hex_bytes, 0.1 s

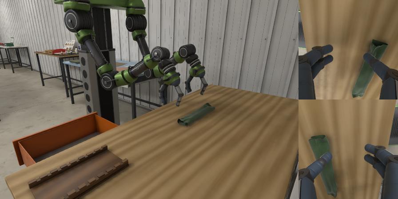R 104 328 882, -1 100 0, -73 -1 68, 65, tips 0 -42 146, 12 41 147, -12 40 147. L 268 329 1053, -1 100 0, 77 1 -63, 61, tips 0 40 146, 12 -38 146, -12 -38 146. Base. Camera 1279, 0 34 94, 100 1 0

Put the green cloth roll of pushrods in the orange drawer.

7FC75A81F8008008007A58008008008008008008008008007F18BE81E80080080082F800800800800800800800800800800800800
